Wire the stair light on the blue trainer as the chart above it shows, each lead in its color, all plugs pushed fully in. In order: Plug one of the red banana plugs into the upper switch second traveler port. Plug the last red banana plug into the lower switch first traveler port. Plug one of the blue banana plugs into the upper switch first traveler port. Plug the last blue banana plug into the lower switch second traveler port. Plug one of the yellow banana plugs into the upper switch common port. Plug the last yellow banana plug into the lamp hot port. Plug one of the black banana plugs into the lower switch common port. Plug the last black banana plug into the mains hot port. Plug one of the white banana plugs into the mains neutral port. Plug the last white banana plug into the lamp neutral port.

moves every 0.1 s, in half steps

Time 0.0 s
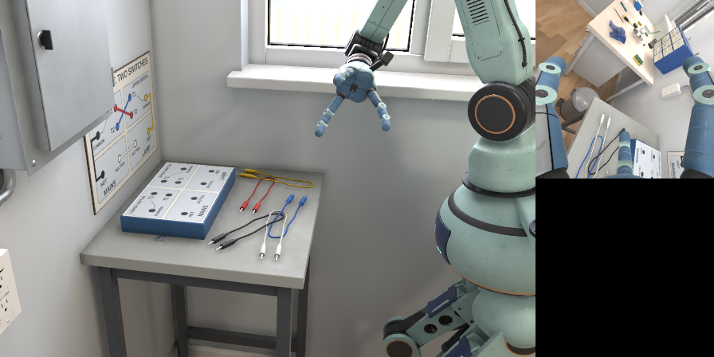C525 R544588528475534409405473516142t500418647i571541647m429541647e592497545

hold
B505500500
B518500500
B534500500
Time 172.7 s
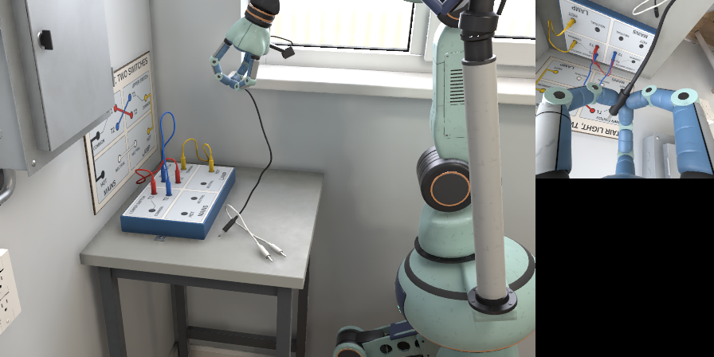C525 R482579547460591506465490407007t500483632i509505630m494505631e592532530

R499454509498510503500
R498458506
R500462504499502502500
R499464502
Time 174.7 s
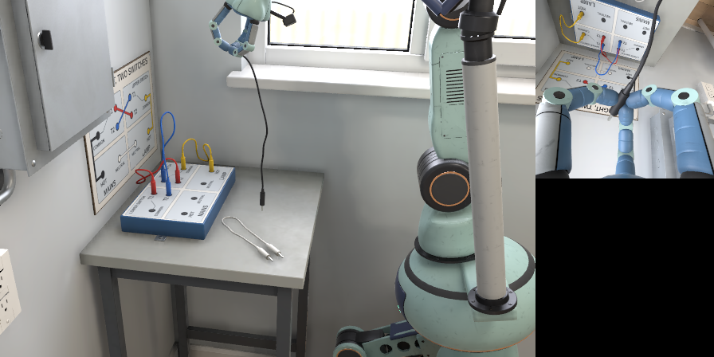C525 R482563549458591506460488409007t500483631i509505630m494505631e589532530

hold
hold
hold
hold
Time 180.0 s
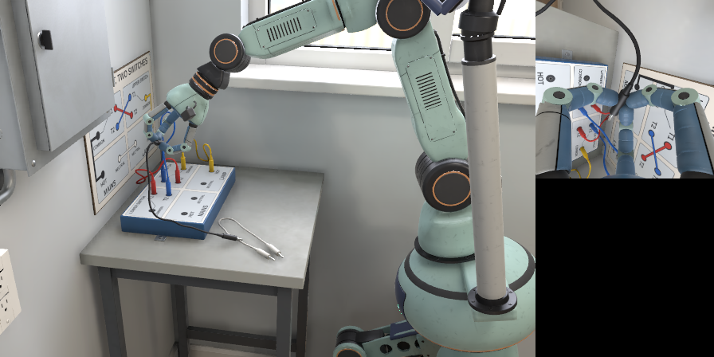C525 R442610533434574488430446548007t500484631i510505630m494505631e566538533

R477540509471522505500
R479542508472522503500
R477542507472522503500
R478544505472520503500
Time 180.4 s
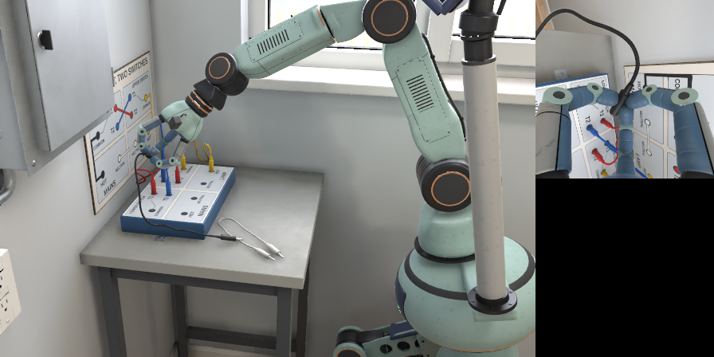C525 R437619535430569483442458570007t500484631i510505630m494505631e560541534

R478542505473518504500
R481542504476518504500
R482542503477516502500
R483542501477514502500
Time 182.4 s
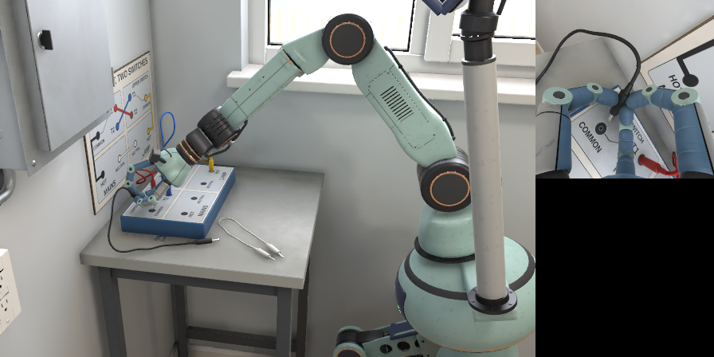C525 R427643536423559478462484591007t500484631i510505630m494505631e543552538

hold
R510504504498500499500
R517508506498502499500
R514510504
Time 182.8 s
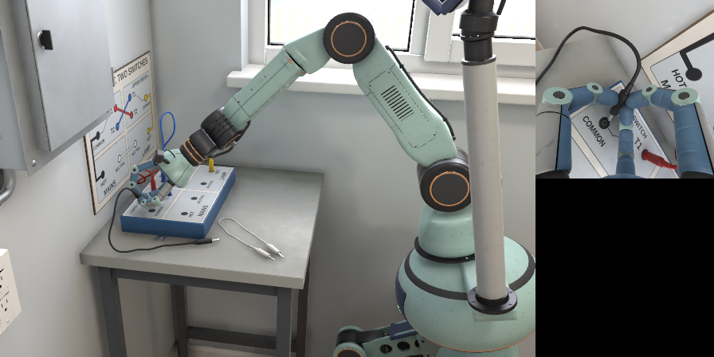C525 R429644537423560478463485591007t500484631i510505630m494505631e543551538

R506510502
R502512501
R502514501
R503510499
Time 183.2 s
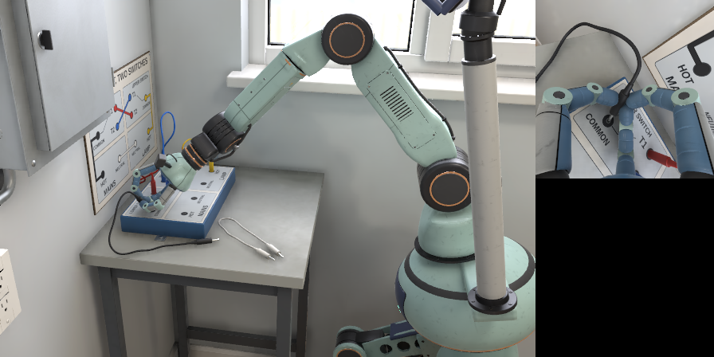C525 R430646537423560478462485591007t500484631i510505630m494506631e542552538

R503508499498500499500
R505504503497504493500i500494498m501491497
R508500510494508487500
R513500513494510484500
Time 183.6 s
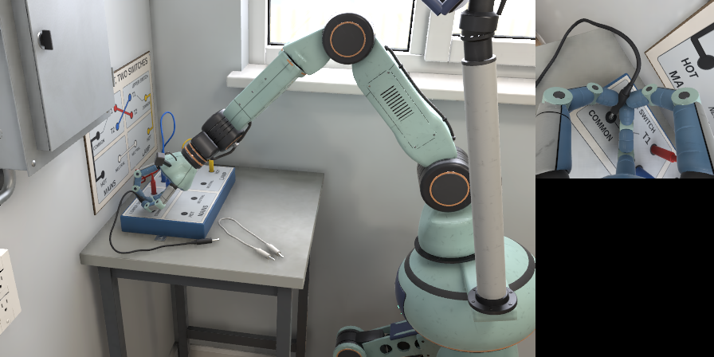C525 R431646538426564479465490593007t500484631i510505630m495506631e543552538

R515500517494510484500
R516500515493512481500
R513502513493512481500
R506504509494510484500
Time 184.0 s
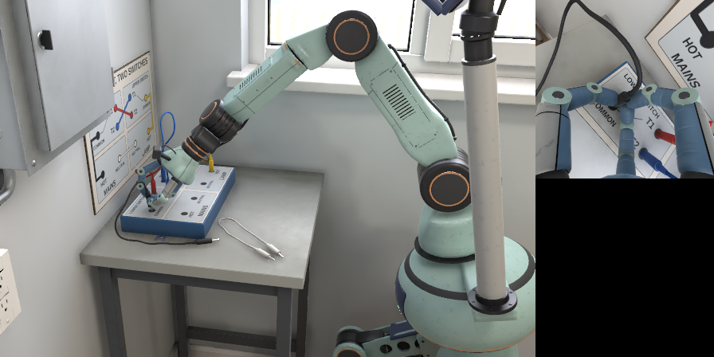C525 R434646540433571481472500596008t500483631i510505629m495506632e545550538

R504508505495510485500
R502512504497508486500i500495500m500489495
R501512503498504489500
R501512503
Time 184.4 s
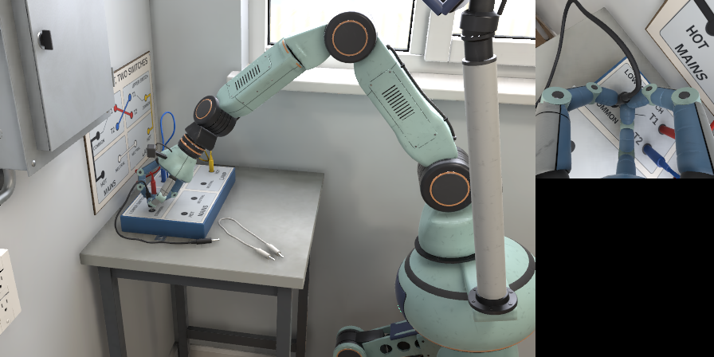C525 R434647541438576482477505597008t500483631i510504630m496506631e544551538

hold
hold
hold
hold
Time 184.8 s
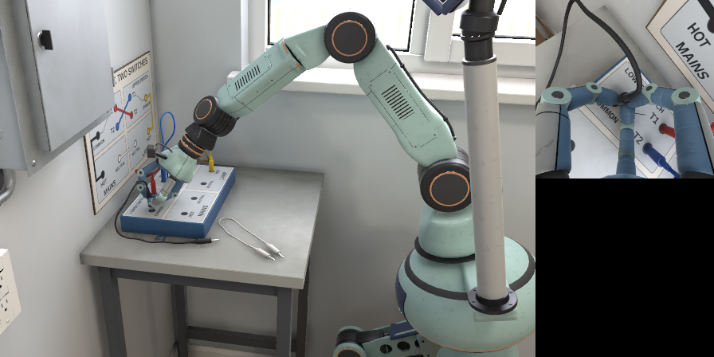C525 R434648541438577482477505597008t500483631i511504630m496506631e544551538

hold
R503504499
R504500500t500515489i494493494m503487492
R504500500t500517488i493492494
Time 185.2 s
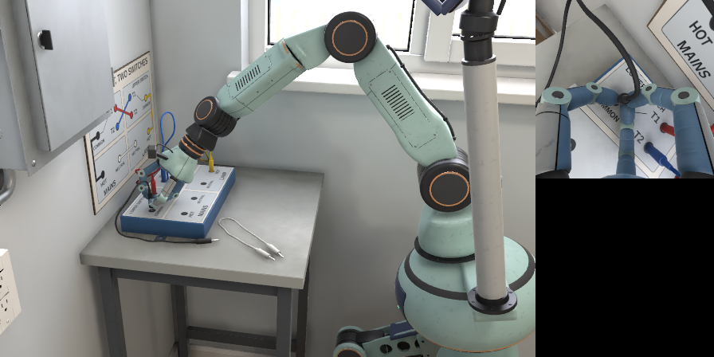C525 R435648541438577482477505597007t500483631i510504630m496506631e544551538

R504502500t500516488m504486491
Rt500516489i494493495
R500504500
R498506499
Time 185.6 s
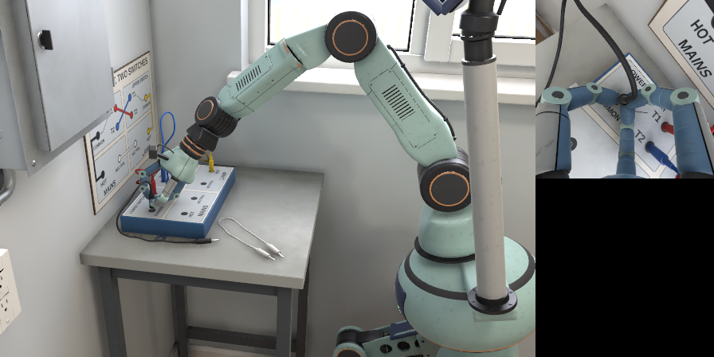C525 R435648541438577482477505597007t500483631i510504630m496506631e544551538

R498508499m503485491
hold
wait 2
R500502500t500508495i497497498m502493496
R500500500t500501500i499500500m501500500
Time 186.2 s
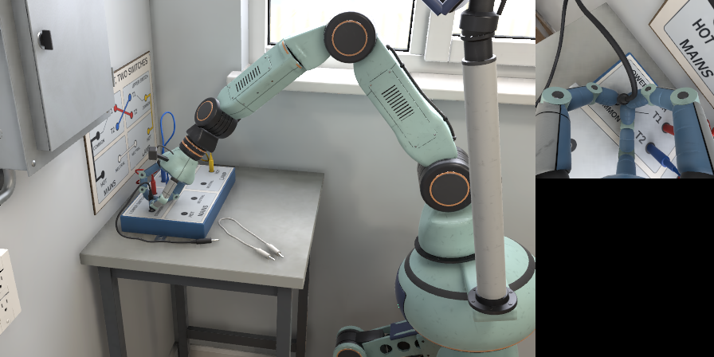C525 R435649541438577482477504597007t500483631i510504630m496506631e544551538

R500498500501500498500t500498500i502501500m498501500
R498496499502500494500t500495500i504502500m496502500
R496484495504500483500t500493500i507503501m488506501
R496474495507500474500t500494500i508505501m488505501
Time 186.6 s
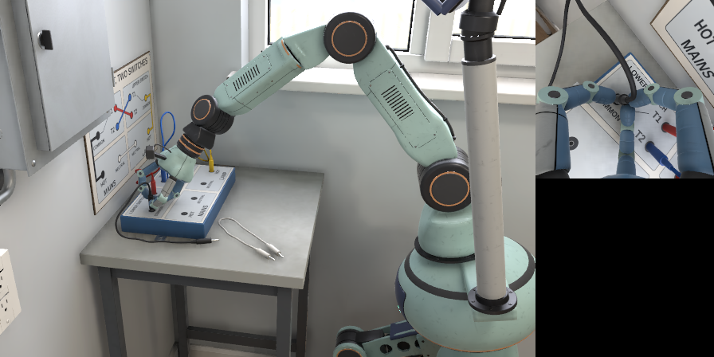C525 R435647540443581483477505597015t500478632i513506630m493508631e543551538

R496478500510500466500t500500501i506504502m490503501
R496490502511500464500i503503502m494500501
R497496501512500463500
R498494499512500463500
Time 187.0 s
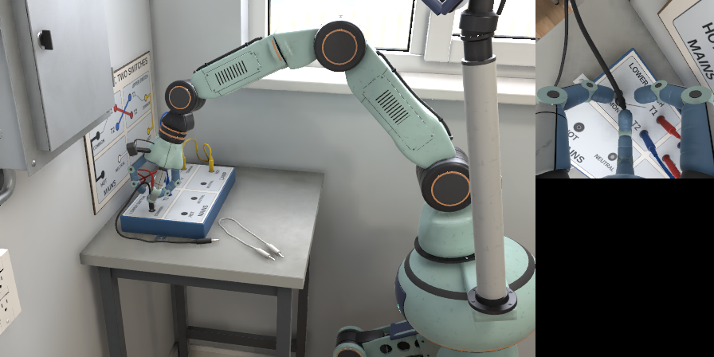C525 R435644541467594490478503598027t500478633i519510632m482511632e537556536

R499494497510500461500t500501500
R499496497511500464500
R499498497507500478500
hold
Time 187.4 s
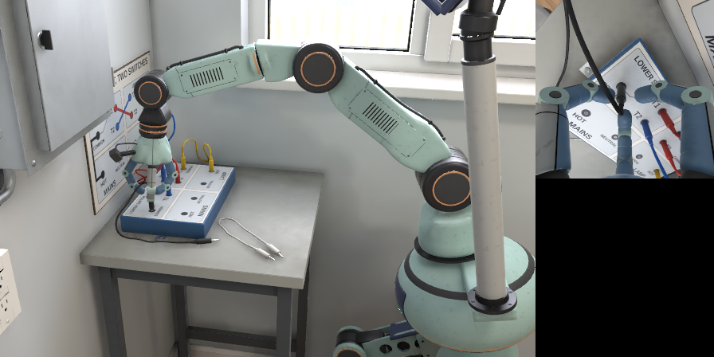C525 R436643540490599497479501598026t500479633i519511633m482510632e528566535

hold
hold
R499502497t500505500i495498500m504498500
hold
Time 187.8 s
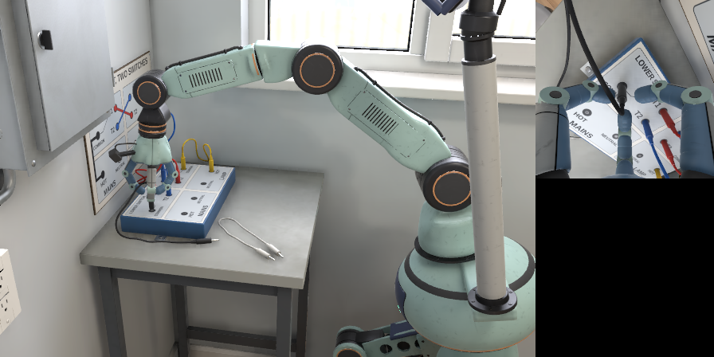C525 R436643540490599497479501598025t500480633i518510633m482510633e527566535

Ri495498500m504498500
Rt500504500i496497500m504497500
R498500499i496497500m504497500
Rt500504500i496497500m504497500
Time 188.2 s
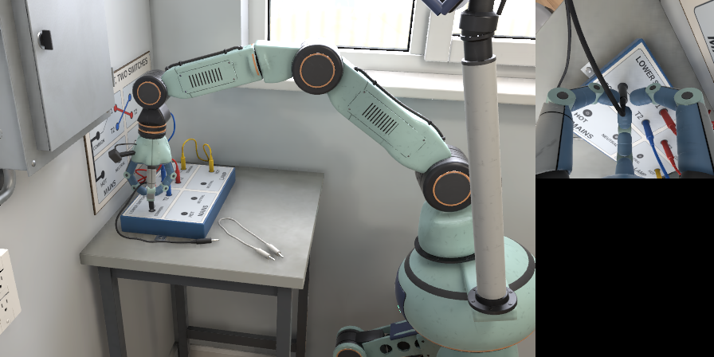C525 R436643540490599497479501598013t500485633i513507633m487507633e527567535

Rt500504500i495497500m505498500
Rt500504500i495497500m505498500
Rt500499500i495497500m501500500
R502502501t500501499i499500499m501499499
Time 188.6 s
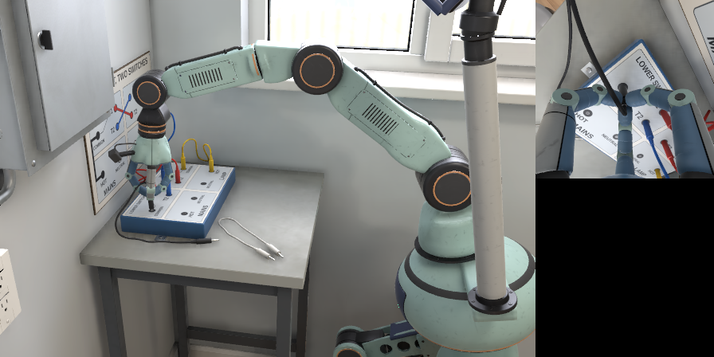C525 R436643540490599497479501598006t500488633i508505634m490506634e527567535

R502504501t500506495i492496493m508495493
R502506501t500512492i487493488m515492488
R501512503t500516488i481489481m520488481
R501518503i481489482
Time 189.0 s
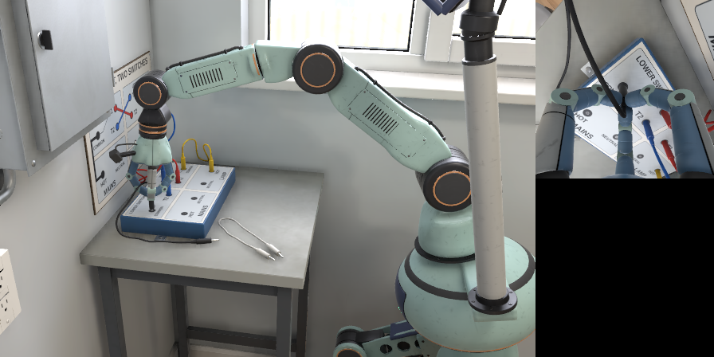C525 R436644540490599497479501598006t500488632i508505633m490506633e527566535

R500522500t500516489
R500526500
R500530500t500515489m520487482
R500526500
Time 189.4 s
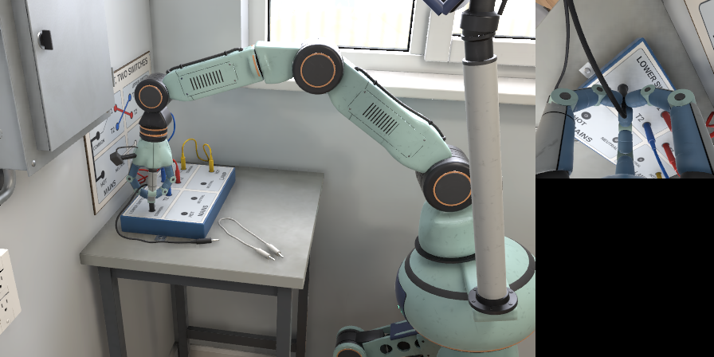C525 R436645540489599497479501598006t500488632i508505633m490506633e527566535

hold
hold
R500514500
R500502500
R500500500
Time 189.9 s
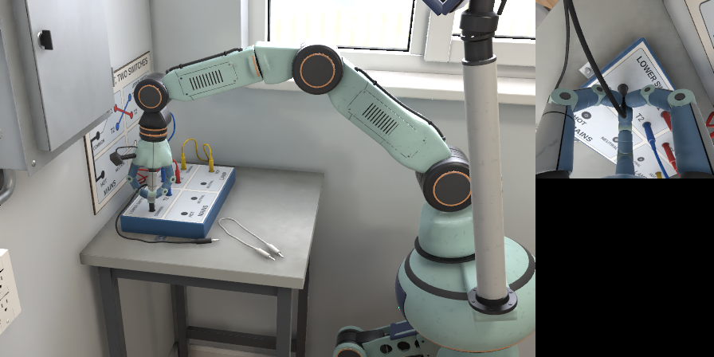C525 R436645540490599497479501598006t500488632i508505633m490506633e527567535

R500498500t500512492i485491487m516490487
Rt500504497i494497496m506496496
R500498500t500499500i501501500m499501500
Rt500496500i503502500m497502500
Rt500494500i505503500m495503500
Rt500484500i516509500m485508500
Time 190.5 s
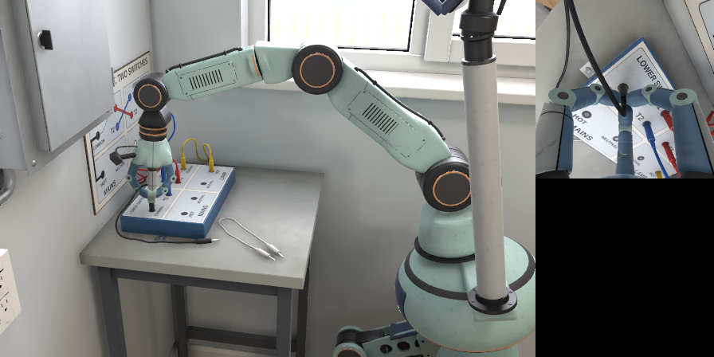C525 R436645540490599497479501598011t500485633i510506633m489508633e527566535

Rt500481505i524514509m477513509
Rt500476512i522513511m479511511
Rt500482513i514508510
Ri509505506m491505506
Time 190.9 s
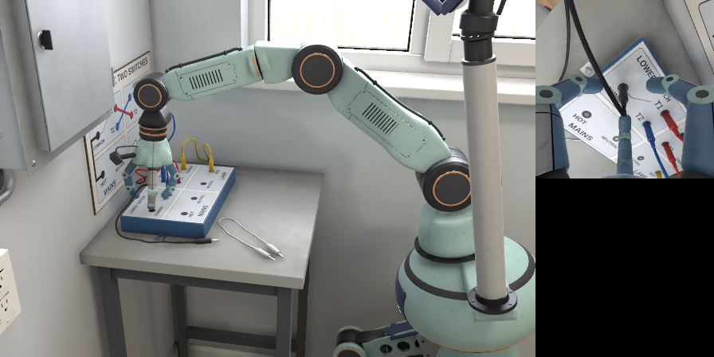C525 R436645540490599497479501598063t500459643i534520643m466520643e527566535

hold
Rt500498501
Rt500499500
hold
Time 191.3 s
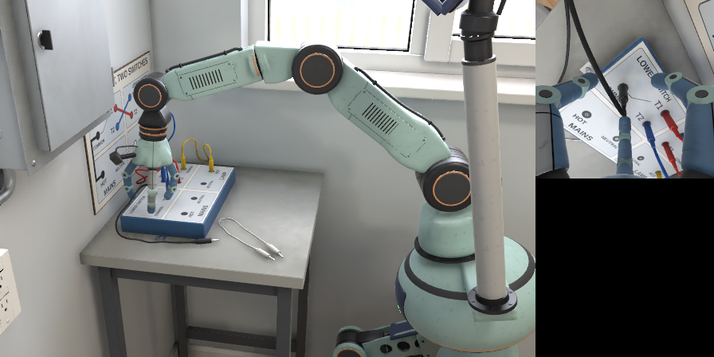C525 R436645540490599497479501598073t500455647i538522646m461523646e527566535

hold
R500498500
R500496500
R503488502501500503500
R506480506501500506500
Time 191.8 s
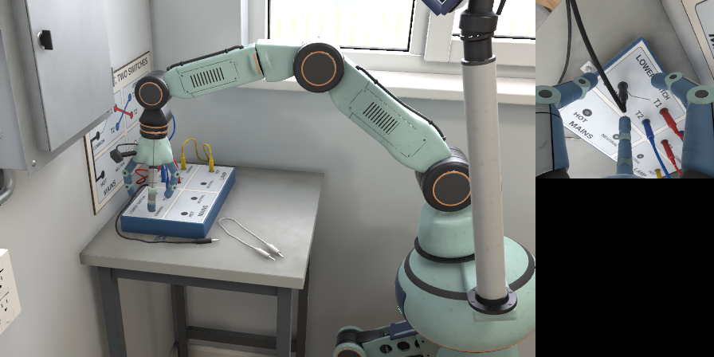C525 R436643541489599497479500598073t500455647i538522646m461523646e528565535

R515468514501500510500
R525462521502500515500
R535456527503500521500
R542450534504502524500
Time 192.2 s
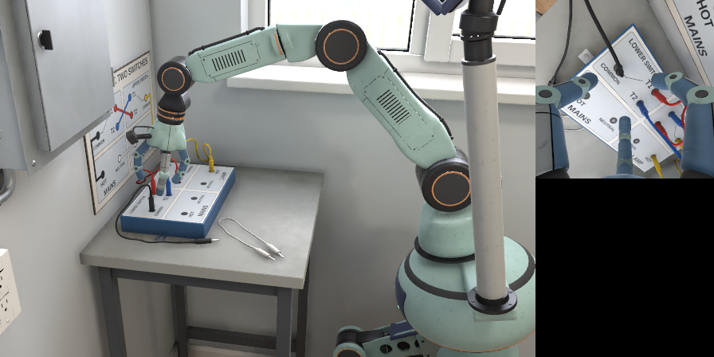C525 R441636545478598499479497598073t500455647i538522646m461523646e539555536

R545444541503502528500
R548444540506500528500
R550452525508494510500
R550466503506486490500
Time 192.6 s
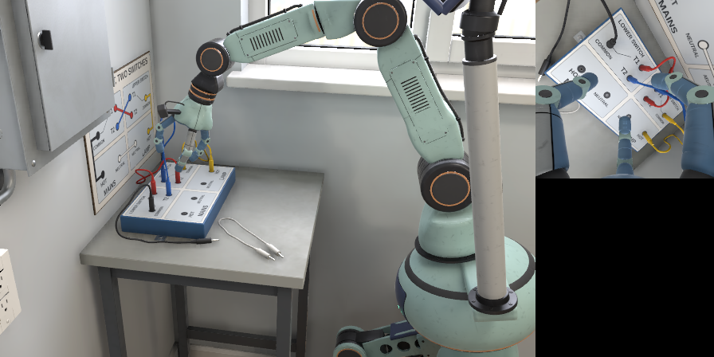C525 R451624552462593502479489597073t500455647i538522646m461523646e557542536

R549492474509474470500
R549516448512464458500
R544536431512462455500
R538548425507462455500
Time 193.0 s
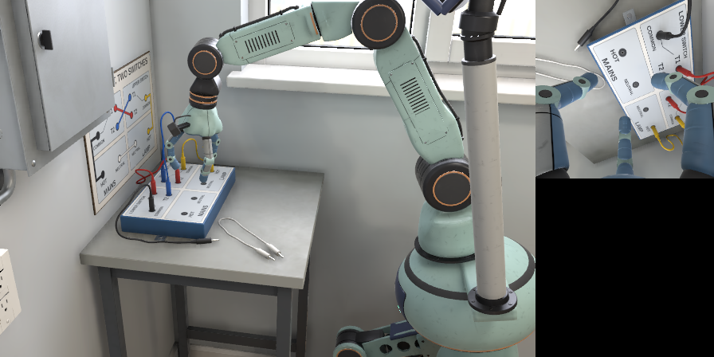C525 R464627541490599504451492587073t500455647i538522646m461523646e555543533

R534558427503462457500
R530564431502464459500
R524564444501470465500
R516560463497480475500
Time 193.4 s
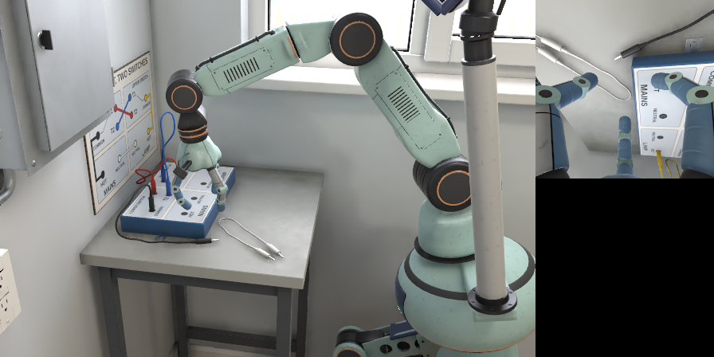C525 R470639529514599506432505573073t500455647i538522646m461523646e544551529

R510552480497488486500
R504540490499496494500
R502526497
R500516500
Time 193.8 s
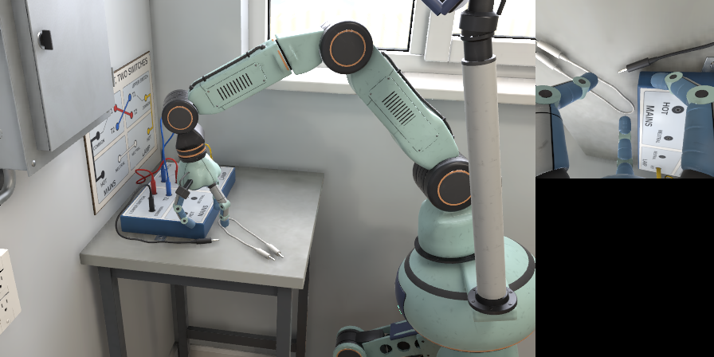C525 R471648526520598506429511570073t500455647i538522646m461523646e539554528

hold
hold
hold
R498512499
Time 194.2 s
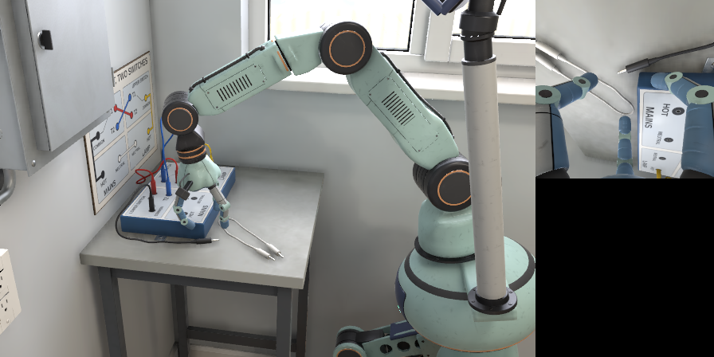C525 R471649526520598506429511570073t500455647i538522646m461523646e539555528

R498524499
R498528499
R500526500
R501524498
